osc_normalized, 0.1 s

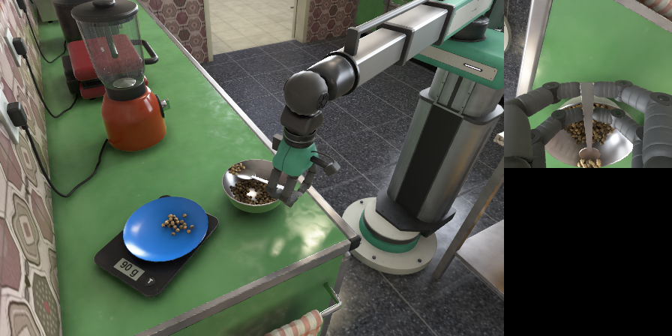R 879 175 74, 2 -4 -100, 95 31 0, 9, tips 18 -13 130, 18 12 129, -18 12 136, -18 -12 136. Camera 1241 569 598, -42 -63 -65, -83 56 0

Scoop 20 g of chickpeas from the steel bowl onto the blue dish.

[-0.002, 0.026, 0.001, -0.039, -0.022, 0.003, 1.00, 0.000, 0.000, 0.000, 0.000, 0.000, 0.000, 0.000, 0.000, 0.000, 0.000, 0.000, 0.000]
